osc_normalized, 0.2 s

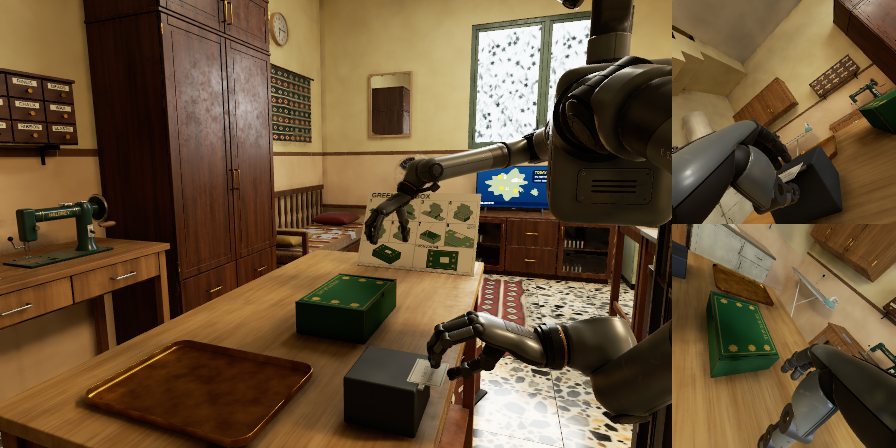R 529 -270 165, 2 2 -100, 73 69 2, 85, tips 17 -4 124, 28 98 125, 6 98 125, -17 98 121. L 262 267 85, 73 14 -67, -63 -24 -74, 28, tips 17 -24 124, 26 -69 124, 6 -70 124, -15 -69 121. Camera 149 899 400, 42 -89 -15, -91 -42 -1

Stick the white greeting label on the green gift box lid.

[0.000, 0.000, 0.000, 0.000, 0.000, 0.000, -0.76, 0.000, 0.000, 0.000, 0.000, 0.000, 0.000, 0.000, 0.000, 0.000, 0.000, 0.000, 0.000, 0.007, 0.003, -0.007, 0.000, 0.000, 0.000, 0.41, 0.000, 0.000, 0.000, 0.000, 0.000, 0.000, 0.000, 0.000, 0.000, 0.000, 0.000, 0.000]
